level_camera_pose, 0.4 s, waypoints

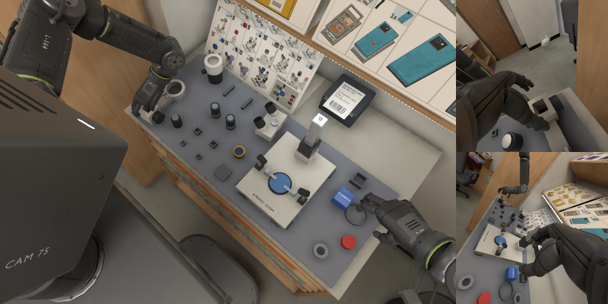R 245 613 130, -12 97 23, -42 -26 87, 42, tips 13 12 104, 20 67 105, 6 67 105, -9 34 55, -18 33 50. L -290 794 538, -24 96 18, 60 0 80, 73, tips 12 3 105, 20 -82 106, 5 -82 105, -9 -34 55, -18 -33 50. Base. Camera 883, -4 91 42, 100 5 0
R561653283488597523458474587042t500500500i500500500m500500500r500500500l500500500 L427699384476596518560500580073t500500500i500500500m500500500r500500500l500500500 B500500500

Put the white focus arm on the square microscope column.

Rt500501500r500500499 L428708384476596518560500580061t500494500i500505500m500509500l501500500
